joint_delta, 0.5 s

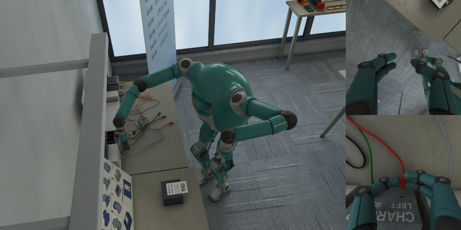R joints 89 46 -73 61 87 -80 -32, 607 -214 776, -4 2 -100, 41 91 0, 7, tips 0 -14 129, 12 9 130, -12 11 131. L joints 84 115 -61 122 -69 82 -60, 361 405 985, 1 -5 -100, 1 -100 5, 30, tips 0 24 145, 12 -23 146, -12 -23 146. Torso joints 432. Base. Camera 1141 1067 2312, -43 -59 -69, -78 62 -5

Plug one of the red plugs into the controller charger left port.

R500500499502498501501493t500506497i500497498m500494497 L500500500500500500500499t500500500i500500500m500499500 B500500500
